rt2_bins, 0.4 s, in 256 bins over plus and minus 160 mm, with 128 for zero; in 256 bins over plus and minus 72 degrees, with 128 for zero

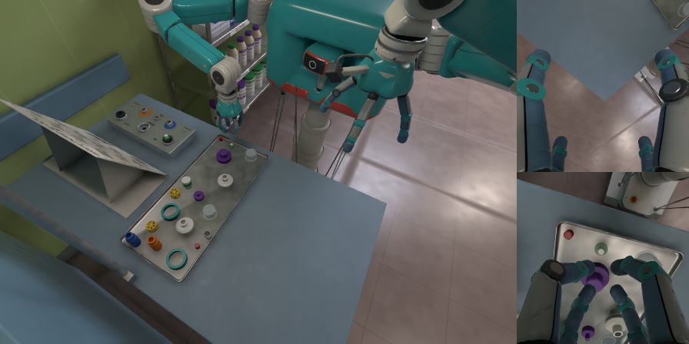R 310 -220 960, 0 1 -100, 47 89 1, 28, tips 0 -21 123, 20 0 123, 0 21 123, -20 0 123. L 432 177 1279, 0 1 -100, 0 -100 -1, 126, tips 0 73 123, 73 0 123, 0 -73 123, -73 0 123. Base. Camera 825 184 1578, -52 -28 -81, -52 85 3

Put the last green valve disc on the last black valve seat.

0 130 127 80 128 129 119 198 128 128 128 128 128 128 128 128 128 128 128 128 128 128 128 128 128 128 0 128 128 128 128 128 128 128 128 128 128 128 128 128 128 128
